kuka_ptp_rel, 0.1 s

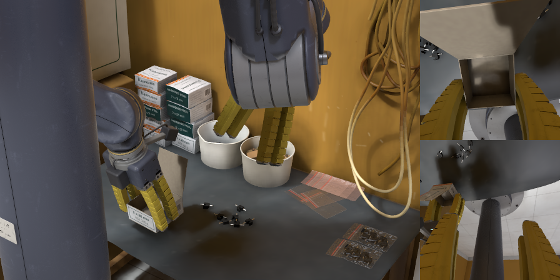R joints 7 6 -26 82 73 -130 93, 344 -103 227, -39 15 -91, -35 -94 0, 95. L joints -4 7 -43 65 5 -52 58, 301 80 48, 26 -4 -96, -10 -100 1, 72. Camera -526 -638 808, 72 50 -48, 57 -82 0

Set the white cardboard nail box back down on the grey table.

R: GRIP(94.8)
L: PTP_REL {A1 0.78, A2 -0.61, A3 0.08, A4 -2.20, A5 0.77, A6 0.18, A7 -0.34}
L: GRIP(70.7)
